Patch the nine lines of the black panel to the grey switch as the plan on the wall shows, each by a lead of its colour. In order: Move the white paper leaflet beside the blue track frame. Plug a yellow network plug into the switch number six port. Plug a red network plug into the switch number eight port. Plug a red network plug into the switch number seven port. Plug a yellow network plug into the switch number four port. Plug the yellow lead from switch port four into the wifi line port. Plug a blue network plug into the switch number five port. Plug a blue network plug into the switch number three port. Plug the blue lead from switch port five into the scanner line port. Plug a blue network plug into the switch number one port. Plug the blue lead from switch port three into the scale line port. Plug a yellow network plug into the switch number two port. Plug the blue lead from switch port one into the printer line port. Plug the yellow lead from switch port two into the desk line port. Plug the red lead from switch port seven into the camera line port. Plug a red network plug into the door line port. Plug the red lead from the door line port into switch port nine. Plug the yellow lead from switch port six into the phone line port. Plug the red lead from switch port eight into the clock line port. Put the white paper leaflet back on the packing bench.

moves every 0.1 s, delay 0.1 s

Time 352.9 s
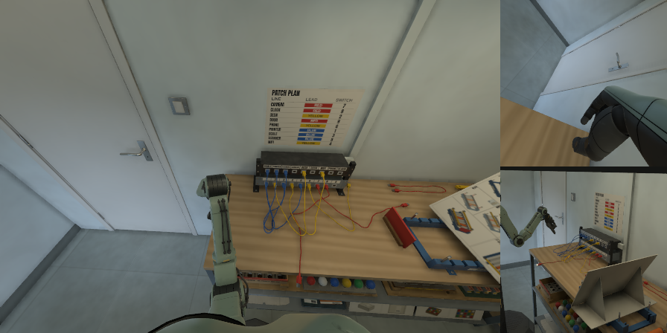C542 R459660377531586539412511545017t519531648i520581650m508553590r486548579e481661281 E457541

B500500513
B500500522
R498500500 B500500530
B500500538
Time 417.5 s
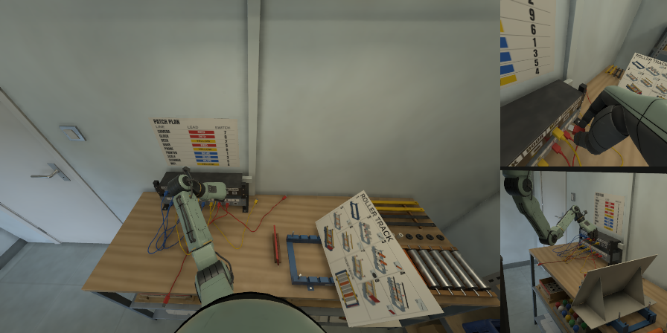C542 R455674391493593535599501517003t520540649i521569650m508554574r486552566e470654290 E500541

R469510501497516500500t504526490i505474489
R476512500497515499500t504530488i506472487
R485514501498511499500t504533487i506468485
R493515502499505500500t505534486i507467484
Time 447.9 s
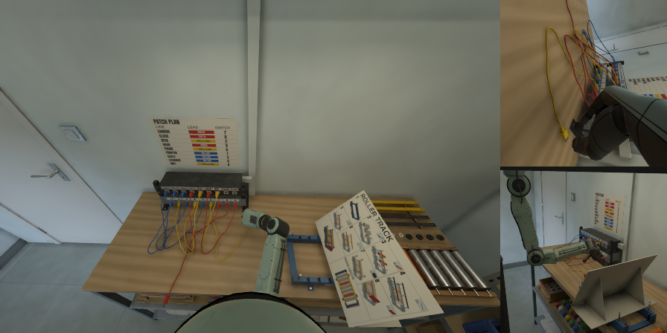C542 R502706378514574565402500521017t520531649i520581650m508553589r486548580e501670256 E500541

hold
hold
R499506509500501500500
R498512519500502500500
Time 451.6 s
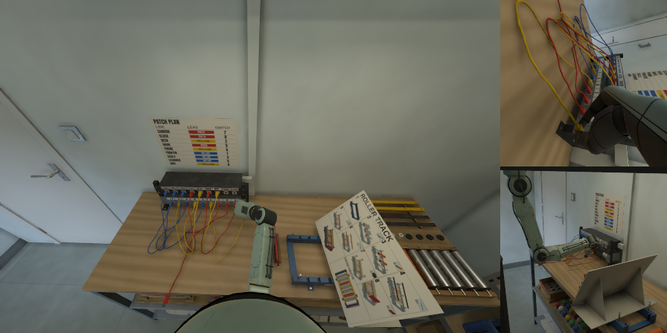C542 R491701389517574565403500525001t519542648i522571651m508554575r486552567e501668264 E500541

R466466500500495500500t504525491i503473489
R464467503500494500500t505528489i502470487
R464469504500494501500t505524491i502473489
R468473503500495500500t505521493i499477491
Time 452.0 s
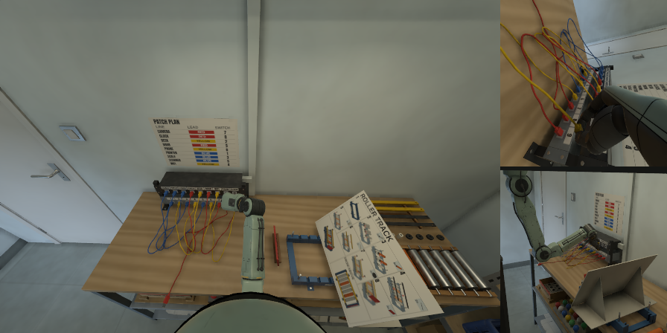C542 R476686389511574566401500517000t518543648i525570651m508554575r486552567e498668268 E500541

R474479502500496500500t506518495i501480493
R481490504t506516495i503482494
R487501505500498500500
R493510506t503517495
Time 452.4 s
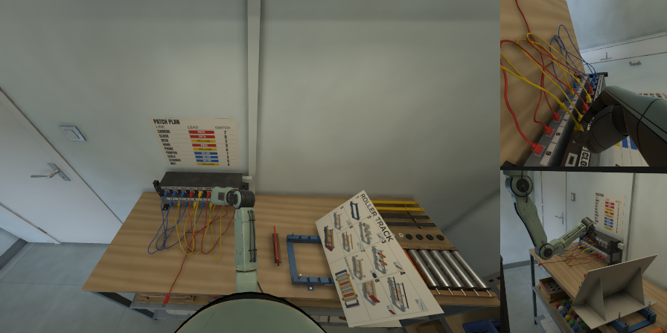C542 R465679391509574567401500513002t522542649i521571651m508554575r486552567e496666273 E500541

R497513506
R499509503
hold
R500500500
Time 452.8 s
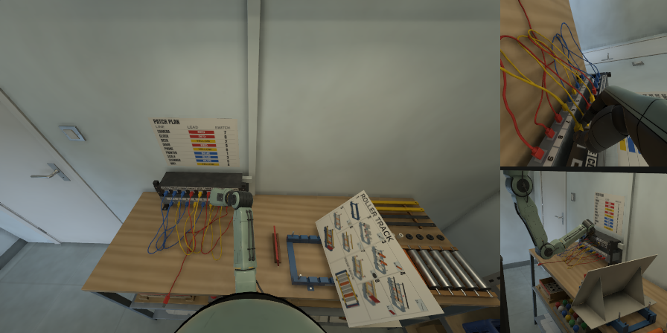C542 R463683393508574567401500511002t522542649i521571651m508554575r486552567e495666274 E500541

hold
R501500501t501517494
R502501503500496501500
R503501504500492501500
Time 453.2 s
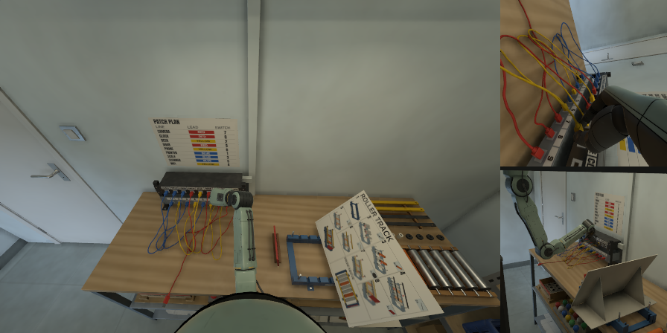C542 R464683393507574567401500511002t521542649i521571651m508554575r486552567e495666274 E500541

R504501506500490501500
R504501506500490500500
R503501506500492500500
R501501504499496500500
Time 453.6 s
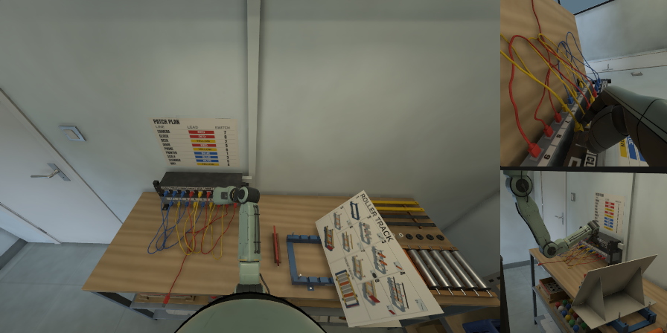C542 R465683395497574567400499496002t521542649i521571651m508554575r486552567e497664279 E500541

R500500505499498500500
R500499505
R501500506
R501501507
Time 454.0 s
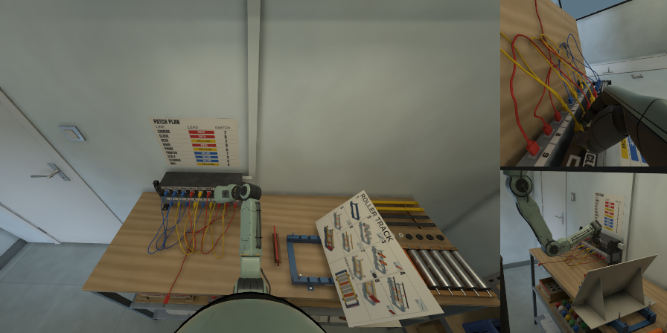C542 R465684398495574567400499493002t521542649i521571651m508554575r486552567e498662283 E500541

R500501507500498500500
R500501506
R500501504501499500500t501520493i504478492
R500501503t501524491i505475490
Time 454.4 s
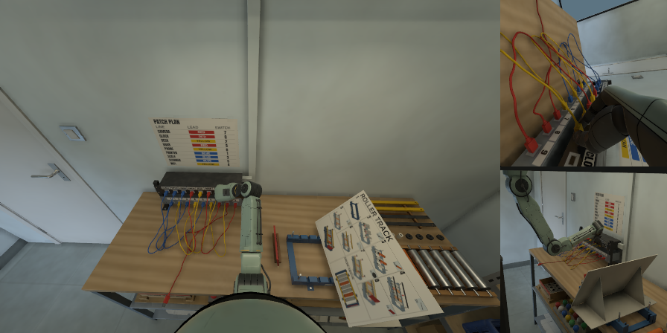C542 R465684400493574566400499491002t522542649i521571651m508554575r486552567e498661286 E500541

R500501503500500500500t501527489i505472488
Rt501530488i503468486
Rt502537483i504461480m500500501
R500501504t504541480i508458477
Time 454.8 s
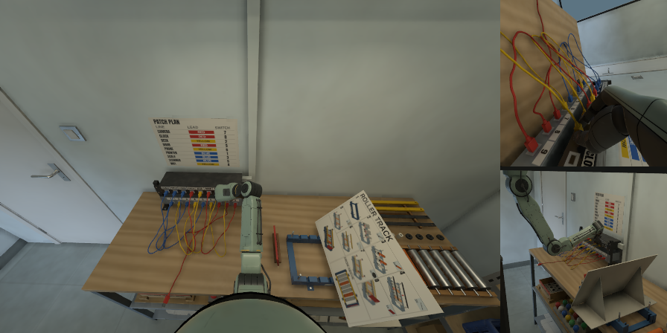C542 R465684400493574567400499491001t522542649i523571651m508554575r486552567e498661286 E500541

R500501505500499500500t504541479i507457476
R500500506t504541479
R500500507
hold
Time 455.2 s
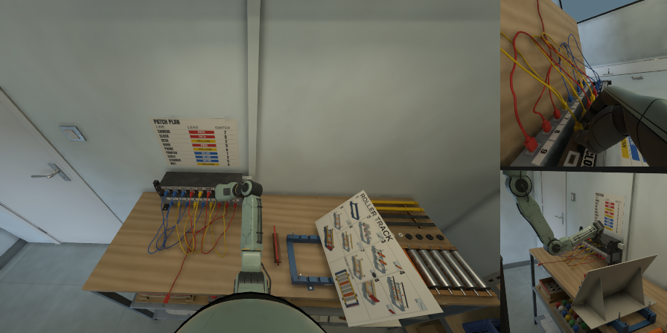C541 R465684401492574566401499490000t522543648i522571651m508554576r486552567e498660287 E500541

Rt502531486i506466484
R499501502t500511496i501488496
R499501499t500499500i500501500
R500501499
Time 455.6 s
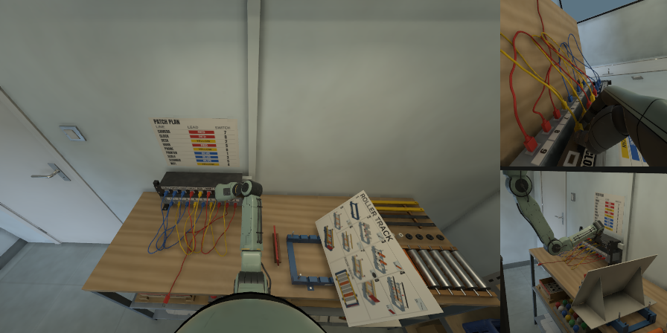C542 R465684401493574566401499490002t521542648i521571651m508554576r486552567e498660287 E500541

R500501497i501500500
R499501491t501500500i500500499
R499501486500501500500t501498500i500502500
R499501485t500496499i499504499m500499503r500498504
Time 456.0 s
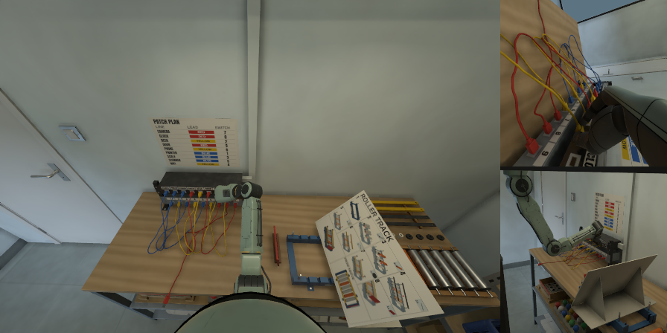C542 R465684398493574567400499490005t522540649i522573651m508554576r486552567e498661284 E500541

R499500488500500500500t498496500m500497505r500497507
R500500494t498498500i499501499m500499509r500497508
Ri500499500r500499507
Rt499501500m499501505r500500505
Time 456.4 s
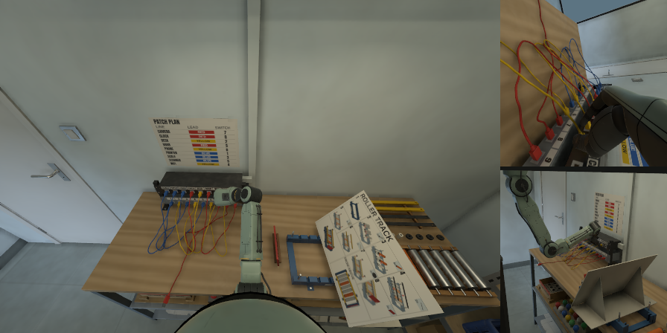C542 R465684394493574567400499491009t520536648i521577650m509552584r487548575e498663280 E500541

Rt499503500i500497500m499500505r500500504
Rt499504500i500495500
Ri500495500
Rt500503500i501495500
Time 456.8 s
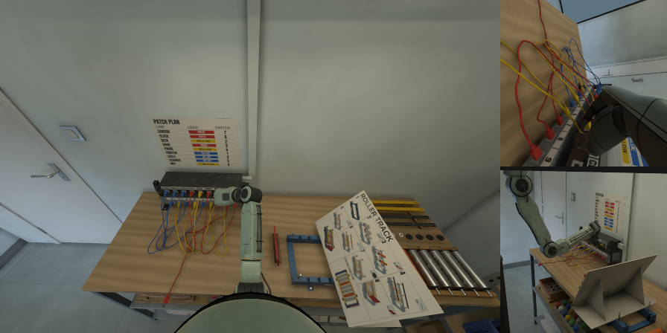C542 R465684394493574567400499491004t519540648i521572650m508552589r487548580e498663280 E500541

Rt500503500i501495500
Rt500503500i500495500
Rt500503500i500495500
Rt500504501i501494500
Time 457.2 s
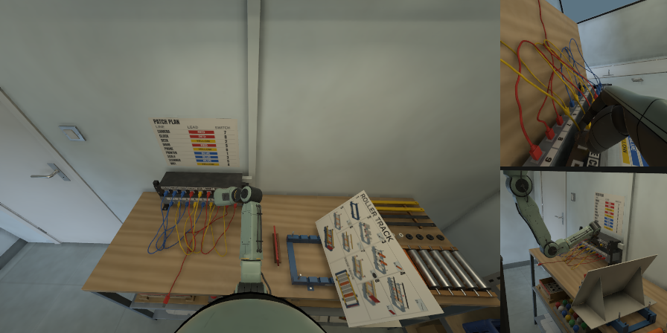C542 R465684394493574567400499491000t519543648i522567651m508552590r487548580e498663280 E500541

Rt500504500i501494499
Rt500499500i501494499
Rt500508497i501492497
Rm500500498r500500498
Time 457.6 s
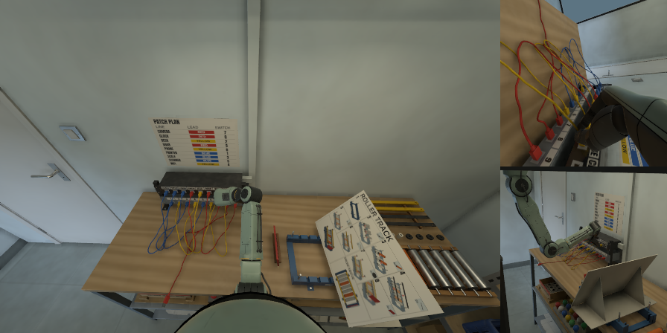C542 R465684394493574567400499491000t519543649i522562650m508552590r487548580e498663280 E500541

R501501504t501511498i501493498m500500497
R503500511r500501497
R504499516
R503499519m500500499
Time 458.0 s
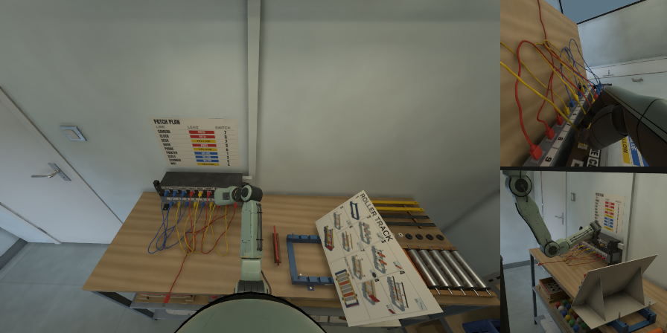C541 R465684396493575566400499490000t520545649i523562650m508552587r486549577e498663283 E500541

R504501520i501491497
R505502518
R504505515
hold
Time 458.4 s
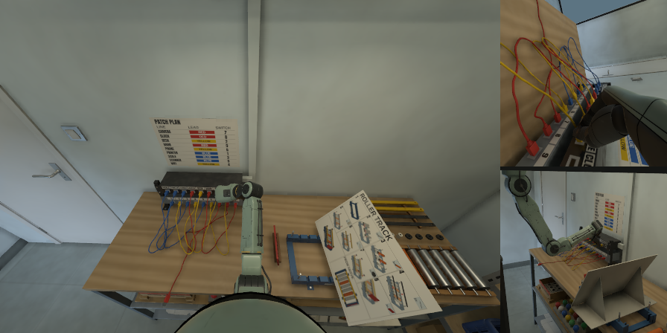C541 R465683399492575566401498490000t526548649i522563650m508552586r486549576e498661286 E500541

R503505514
hold
hold
R501506506t494505498i501493498
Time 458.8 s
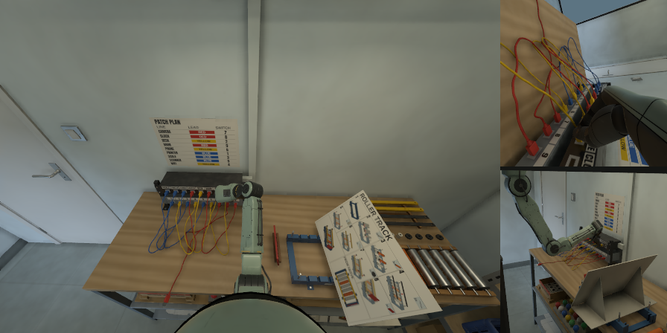C541 R465683399492575566401499490000t526549649i522563650m508552586r486549576e498661287 E500541

R499506499t494499499i500500499m500500501r500499501
R499506498t494492500i498511501m500500503r500499503
R500504498t495501500i500501500m500500503
R500499494t496498500i500505499r500500502
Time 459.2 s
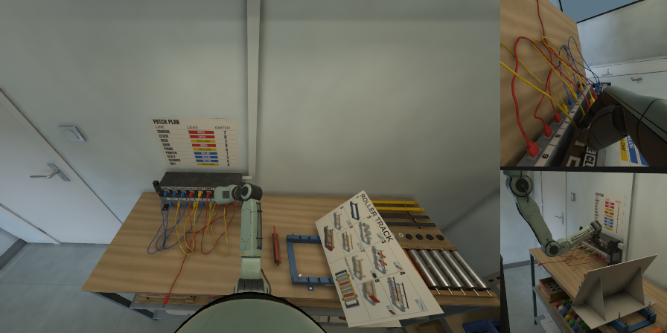C542 R465684396493574567400499491000t522545649i522565651m508552588r487548578e498662282 E500541

R499491489498500500500t497496500i499508498
R495488481495500500500t499491500i499513498
R490491474491500501500t500499500i500502500
R484499469486501501500t501500500i500500501
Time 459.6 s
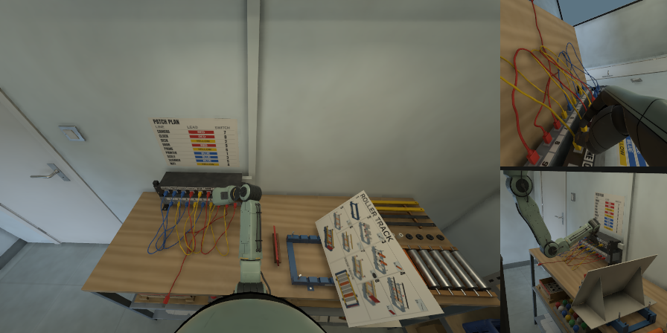C542 R463680389493578563400498491005t519539649i521574649m508552589r487548580e497663280 E500541

R480507467483502500500t501498500i500501501
R477512465481502500500t501493500i499507500
R475513463481502501500t500491500i498509500
R474512461482501501500t500493500i499506500
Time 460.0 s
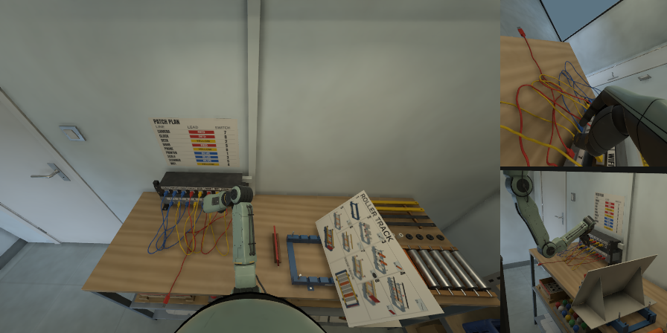C542 R454684373494591541400495495009t520536649i521577650m508552589r487548580e495664278 E500541

R474512459482501500500
R474512459481502500500
R474513460481502501500
R474513460481502501500
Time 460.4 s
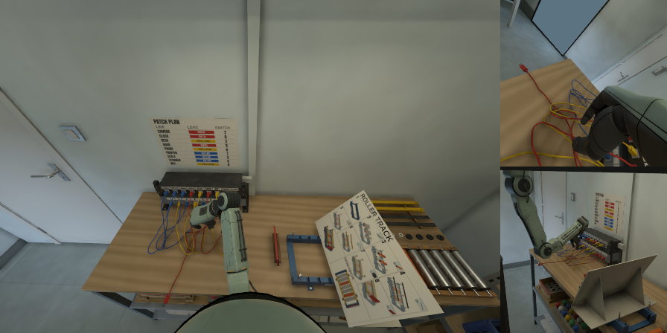C542 R442690354494599515400494499016t520531649i521581650m508552589r487548580e491666273 E500541

R475514460481502500500
R475514460482501500500
R475515459482501500500
R475515458482502499500
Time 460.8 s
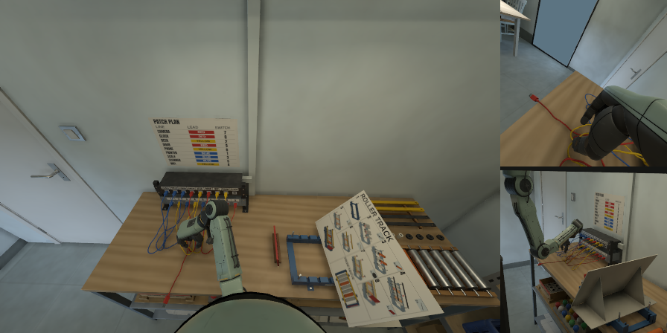C542 R431696335494599487400495503016t520531649i521581650m508552589r487548580e489667269 E500541

R475513459482502500500
R477512461482502500500
R479512463482502500500
R482517469484502500500
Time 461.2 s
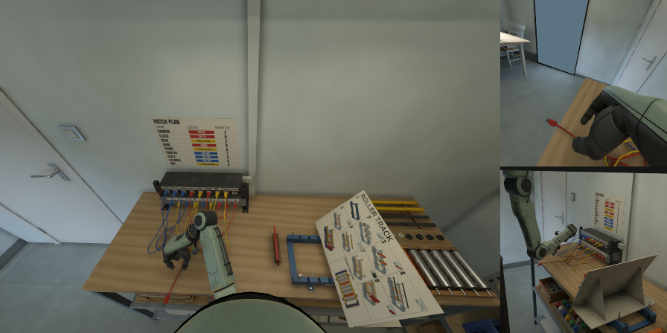C542 R420702316495592461400498507016t520531649i521581650m508552589r487548580e487668264 E500541

R486522476487502499500
R492522485492502500500
R498520494496501500500
R500512498
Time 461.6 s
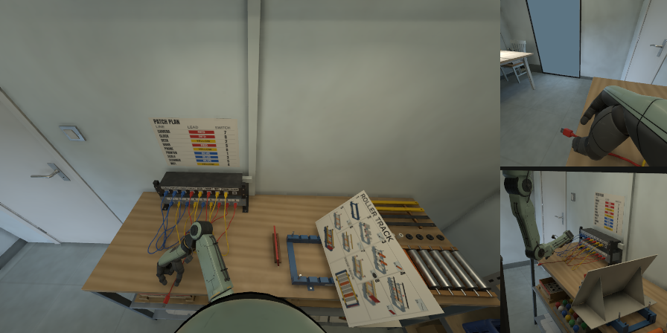C542 R415710306495584446400500510016t520531649i521581650m508552589r486548580e487669262 E500541

hold
hold
hold
R501501496503501504500t500501500i500499500
R503502492505502509500
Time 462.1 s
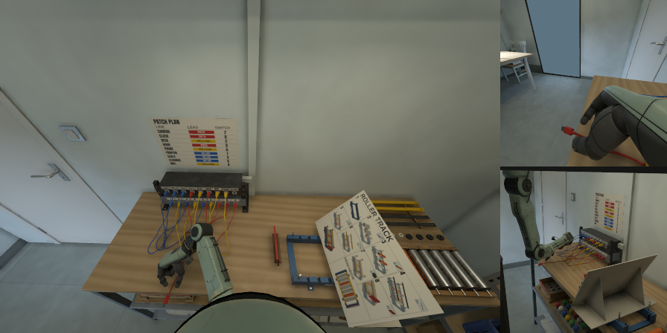C542 R415712306495584446400500510016t520531649i521581650m508552589r486548580e487669261 E500541

R504502490507502512500
R503503490508502515500
R503505490509503516500
R502506491509503516500
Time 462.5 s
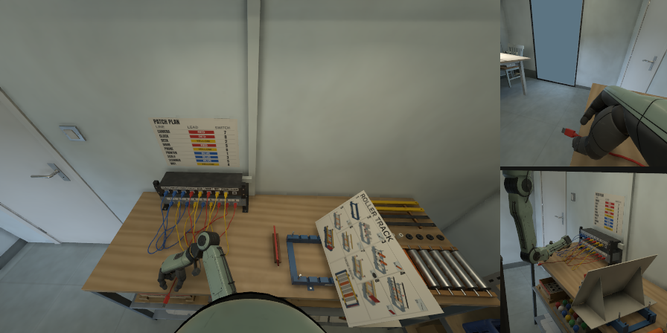C542 R415713303478587455402482512015t520532649i521580650m508552589r487548580e492671251 E500541

R501506492509503516500
R501506492509503516500
R500507492509503516500
R499508493508502515500
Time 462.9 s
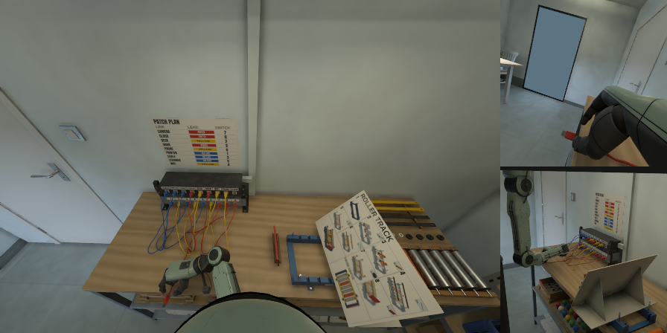C542 R415716299456584469410457512015t520532649i521580650m508552589r486548580e498671239 E500541

R498509494507502513500
R497509496506502511500
R497509496504501507500
R495508497
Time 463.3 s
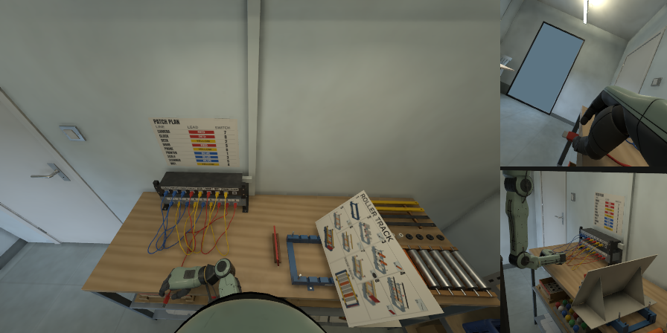C542 R413719297438576480421439508015t520532649i521580650m508552589r486548580e500671234 E500541

R494508497
R494509498500500500500
R496505499
hold
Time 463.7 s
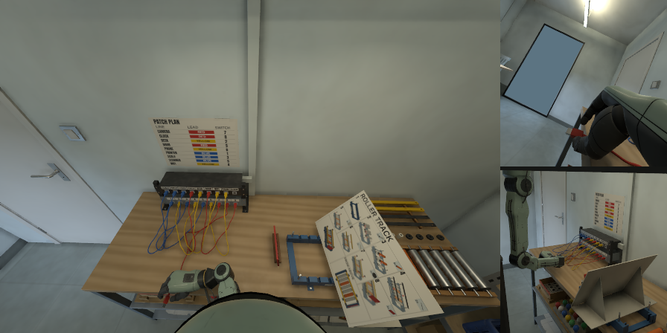C542 R411723296436575481423437508015t520532649i521580650m508552589r487548580e500671234 E500541

R500500500
hold
hold
Rt500502500i500498500
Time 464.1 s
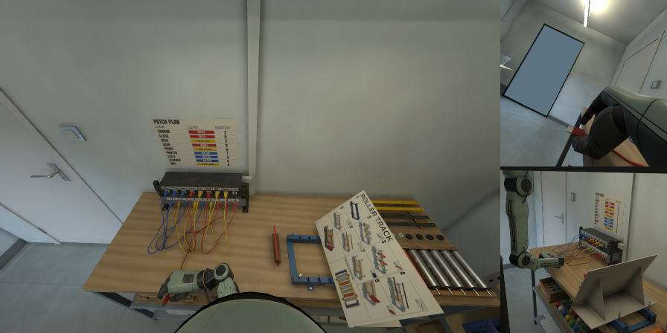C542 R410723296436575481423437508015t520532649i521580650m508552589r487548580e499671235 E500541

R499500500t500505500i500495500
Ri500495500
Rt499505500i500494500
Rt500504500i501494500
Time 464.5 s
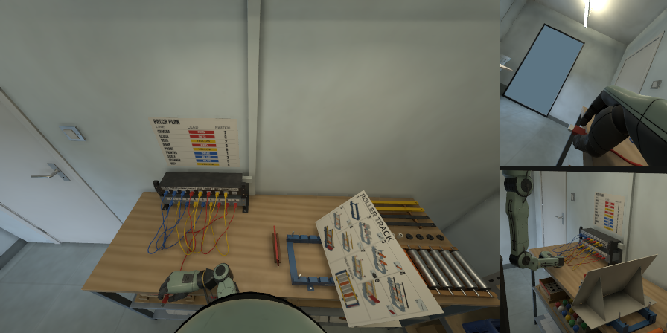C542 R410723296436575481423437508008t520536649i521575650m508552589r486548580e499671235 E500541

Rt500504500i501494500
R500499500497502497500t500502500i501494500
R500497500494504494500t501512496i502488496m500500499r500500499
R499496500491505491500t503525491i504476490m500500496r500500496
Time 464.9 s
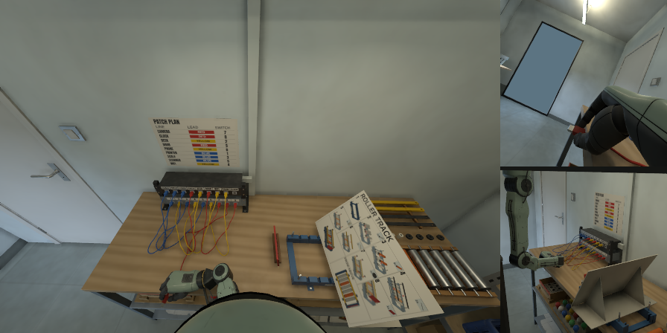C542 R410723296438576480421439511004t519538649i522570651m508552589r486548580e500671234 E500541

R499494502489506489500t505535484i506468483
R499493503489507489500t505534485m500500496r500500496
R499493503489507489500t506535486i506467484m500500496r500500497
R499492503488507488500t507534486r500500497
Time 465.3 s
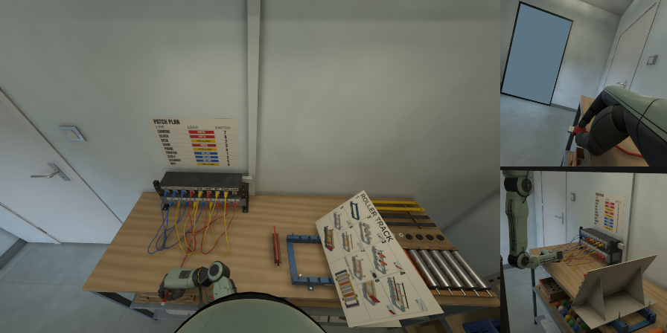C542 R410721297449581472415456528000t517541648i522569650m508552584r487548575e501671232 E500541

R499492504488507488500m500500496r500501497
R500492505489507488500
R500492506489507488500m500500496r500501497
R500491506489507489500
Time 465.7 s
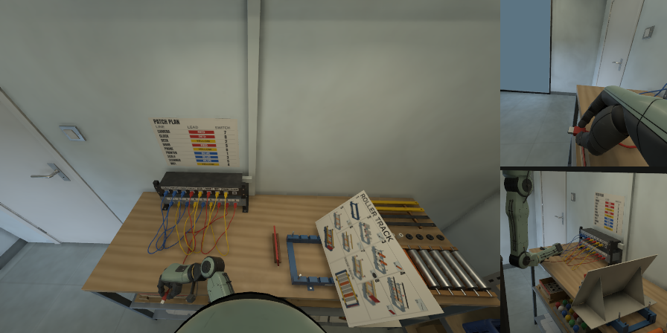C542 R411718298461584462412478543000t517542648i523569650m508552580r486549571e501671234 E500541

R501491506489506490500t509534486m500501497r500501497
R501493505491505492500
R501493506494503494500
R504489509t509534486m500501499r500501499
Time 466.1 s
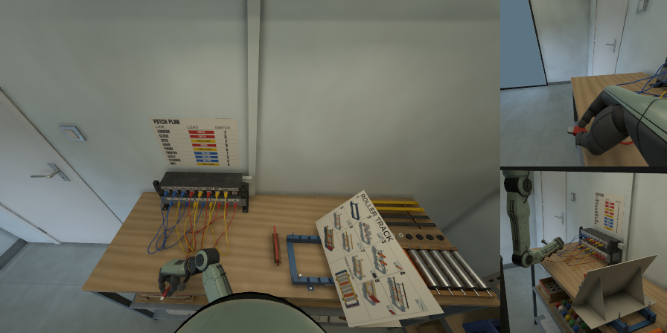C542 R411714300468582453415497553001t517542648i523569650m508553576r486550568e498671238 E500541

R507483514
R508483515500500500500
R507486513
R504492507t510534486
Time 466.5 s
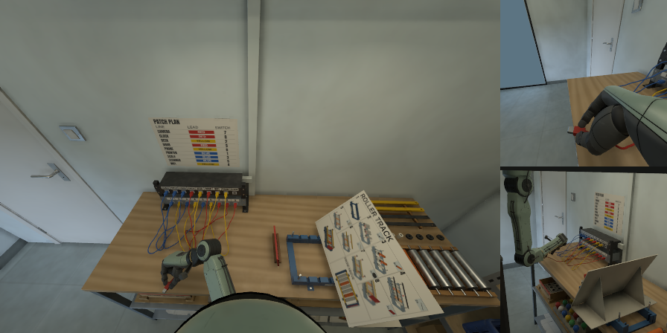C542 R414708306469582452415499553001t517542648i523569650m508554576r486551567e496671242 E500541

hold
R500500500
hold
R500500501500501500500t510532487i505469485
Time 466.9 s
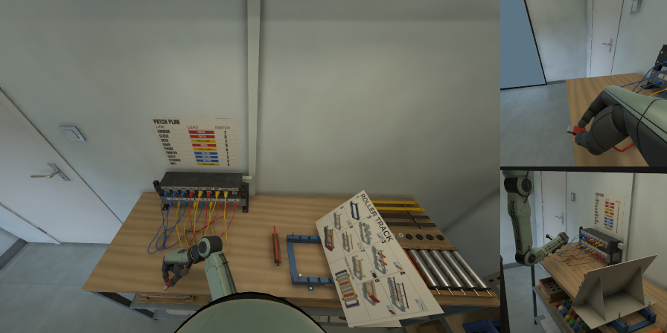C542 R415706307469582452415499553001t518541648i523569650m508554576r486551567e496671244 E500541

R500498504500505500500t509528489i504472488
R501496507500510500500t509526490i504475489
R501494510500514500500t507524491i504477490
R501492511500517500500t505523492i504478491
